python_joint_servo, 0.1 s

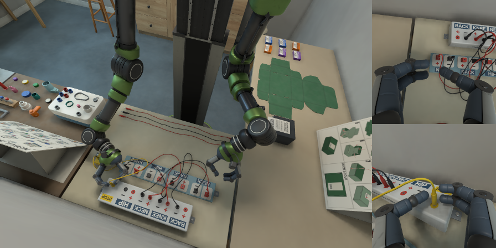R joints 18 8 53 86 -82 -26, 594 -168 70, 88 45 -14, 46 -89 4, 17, tips 0 -18 129, 12 17 130, -12 17 131. L joints 21 -18 120 50 -87 60, 454 241 152, 57 -1 -82, -1 -100 1, 18, tips 0 18 130, 12 -17 131, -12 -17 131. Torso joints 730. Base. Camera 664 124 810, -52 -10 -85, -28 96 6
right.servo_j([0.309, 0.134, 0.917, 1.500, -1.435, -0.453])
right.gripper.move(0.017)
right.move_thumb(0.000, -0.018, 0.129)
right.move_index(0.012, 0.017, 0.130)
right.move_middle(-0.012, 0.017, 0.131)
left.servo_j([0.364, -0.315, 2.087, 0.868, -1.525, 1.043])
left.gripper.move(0.018)
left.move_thumb(0.000, 0.018, 0.130)
left.move_index(0.012, -0.017, 0.131)
left.move_middle(-0.012, -0.017, 0.131)
torso.move(0.730)
base.move(0.000, 0.000, 0.000)

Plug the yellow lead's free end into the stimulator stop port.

right.servo_j([0.311, 0.120, 0.955, 1.495, -1.438, -0.429])
right.gripper.move(0.008)
right.move_thumb(0.000, -0.013, 0.129)
right.move_index(0.012, 0.012, 0.130)
right.move_middle(-0.012, 0.012, 0.131)
left.gripper.move(0.017)
left.move_thumb(0.000, 0.018, 0.129)
